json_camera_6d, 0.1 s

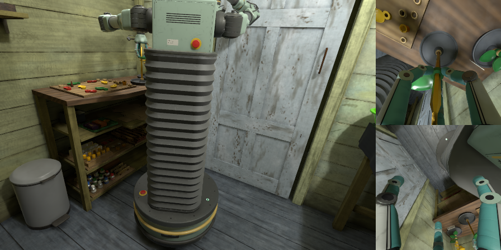R 139 -520 1115, -6 92 39, -100 -9 5, 142, tips 0 -82 147, 71 41 147, -71 41 147. L -353 -522 1462, -6 93 37, -49 -35 80, 20, tips 0 15 146, 17 -10 146, -17 -10 146. Base. Camera 1117, 6 -92 -39
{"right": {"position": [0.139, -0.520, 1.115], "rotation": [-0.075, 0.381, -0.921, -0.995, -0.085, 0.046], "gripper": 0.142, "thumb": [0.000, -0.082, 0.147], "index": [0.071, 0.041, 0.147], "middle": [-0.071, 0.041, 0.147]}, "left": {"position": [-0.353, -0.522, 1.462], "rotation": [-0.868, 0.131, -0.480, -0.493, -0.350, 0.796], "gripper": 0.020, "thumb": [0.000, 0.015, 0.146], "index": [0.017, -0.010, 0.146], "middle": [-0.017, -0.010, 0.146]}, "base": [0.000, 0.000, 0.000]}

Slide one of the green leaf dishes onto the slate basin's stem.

{"right": {"position": [0.139, -0.520, 1.115], "rotation": [-0.075, 0.381, -0.921, -0.995, -0.086, 0.045], "gripper": 0.142, "thumb": [0.000, -0.082, 0.147], "index": [0.071, 0.041, 0.147], "middle": [-0.071, 0.041, 0.147]}, "left": {"position": [-0.354, -0.522, 1.461], "rotation": [-0.868, 0.129, -0.480, -0.493, -0.348, 0.797], "gripper": 0.005, "thumb": [0.000, 0.012, 0.146], "index": [0.013, -0.008, 0.145], "middle": [-0.014, -0.008, 0.145]}, "base": [0.000, 0.000, 0.000]}
